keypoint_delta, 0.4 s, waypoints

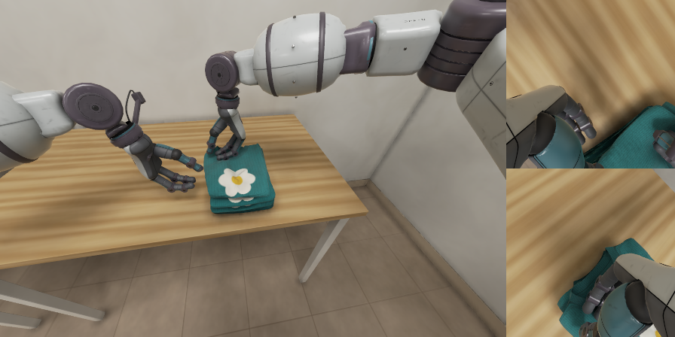R -127 346 471, -61 75 -24, 70 66 27, 14, tips 21 41 153, 30 75 154, 6 75 154. L -177 345 358, 85 53 7, 52 -85 4, 40, tips 22 -28 153, 30 -88 155, 6 -88 154. Base. Head -10 42. Camera 1247, 0 67 74, 100 0 0

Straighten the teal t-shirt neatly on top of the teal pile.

R500500500497497499503503501t500500500i500501501m500501500 L489511525507475502513489502t500500500i500500500m500500500 B500500500
